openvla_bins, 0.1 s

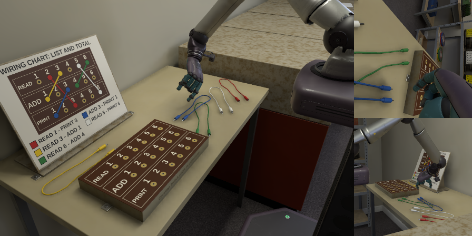R 30 -100 1138, -57 78 27, 43 56 -70, 49, tips 15 3 125, 15 90 126, 6 44 75, -10 40 66, -22 39 60. Base. Camera 612, 0 -85 -52

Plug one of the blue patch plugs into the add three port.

123 134 131 127 114 126 130 128 128 128 128 128 128 128 128 128 128 128 128 128 128 128 128 128 128
